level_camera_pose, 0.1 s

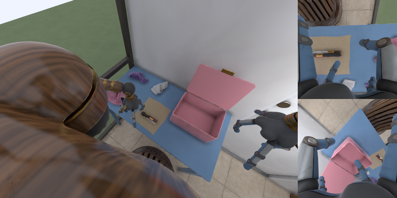R 473 517 114, 0 100 0, -82 0 58, 95, tips 0 -64 179, 146 0 157, 0 51 179, -146 0 157. L -123 789 385, -1 100 -1, -99 -1 -13, 94, tips 0 63 179, 143 0 161, 0 -50 179, -145 0 159. Base. Head 35 58. Camera 1684, 0 85 53, 100 0 0
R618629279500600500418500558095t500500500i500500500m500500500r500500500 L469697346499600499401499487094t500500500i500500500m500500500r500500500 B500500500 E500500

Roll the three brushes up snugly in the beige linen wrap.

R608633280500600500418500558073t500512500i499500500m500487500r501500500 L467697347499600499400499495071t500488500i504500496m500513500r499500499 E499500
